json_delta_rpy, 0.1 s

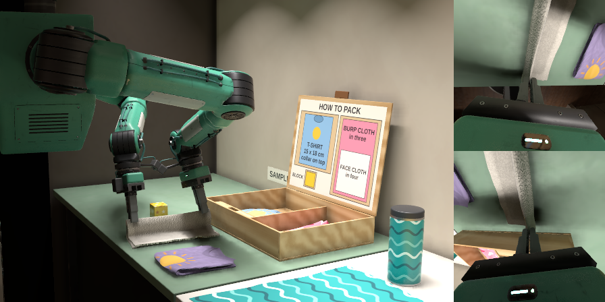R 494 104 65, 17 -26 -95, -11 95 -28, 4. L 282 84 64, 2 -27 -96, 10 -96 27, 6. Base. Camera -74 -1432 493, 38 91 -15, 92 -39 0

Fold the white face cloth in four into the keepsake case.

{"right": {"position": {"x": -0.6, "y": 5.3, "z": -4.8}, "rotation": {"roll": -1.1, "pitch": -0.2, "yaw": -0.1}, "grip": 0.03}, "left": {"position": {"x": -0.5, "y": 5.5, "z": -4.8}, "rotation": {"roll": -1.0, "pitch": -0.1, "yaw": 0.0}, "grip": 0.06}}
